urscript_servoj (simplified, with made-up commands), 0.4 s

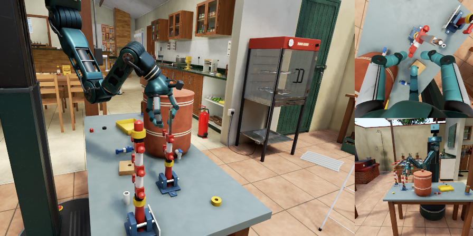R joints 63 33 99 34 -98 129, 364 -429 228, 7 -19 -98, -100 0 -7, 35, tips 0 -26 153, 23 13 152, -22 13 153. Torso joints 682. Base. Camera 127 -1066 456, 40 87 -30, 91 -41 4
servoj([1.0975, 0.5741, 1.7353, 0.5903, -1.7127, 2.2504])
rq_move(194)
set_thumb([0.000, -0.026, 0.153])
set_index([0.023, 0.013, 0.152])
set_middle([-0.022, 0.013, 0.153])
set_torso([0.682])
set_base([0.000, 0.000, 0.0000])

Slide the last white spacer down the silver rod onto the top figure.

servoj([1.0969, 0.5714, 1.7342, 0.5898, -1.7094, 2.2488])
rq_move(193)
set_index([0.023, 0.013, 0.153])
set_middle([-0.023, 0.013, 0.153])
set_torso([0.713])
set_base([0.000, 0.000, 0.0002])
